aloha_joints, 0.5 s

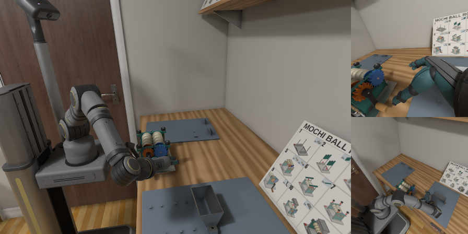R joints 52 43 -8 83 64 90 -63, 419 -233 962, -2 83 -56, 100 3 1, 81, tips 12 -10 103, 20 89 104, 5 90 105. Torso joints 522. Base. Camera 405 -881 1391, 11 92 -37, 99 -13 -5
[0.900, 0.756, -0.135, 1.444, 1.111, 1.566, -1.102, 1.00, 0.012, -0.010, 0.103, 0.020, 0.089, 0.104, 0.005, 0.090, 0.105, 0.522, 0.000, 0.000, 0.000]

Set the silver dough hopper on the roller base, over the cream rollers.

[0.761, 0.853, -0.214, 1.071, 0.960, 1.254, -1.123, 1.00, 0.013, -0.010, 0.104, 0.020, 0.089, 0.104, 0.005, 0.090, 0.105, 0.522, 0.000, 0.000, 0.000]
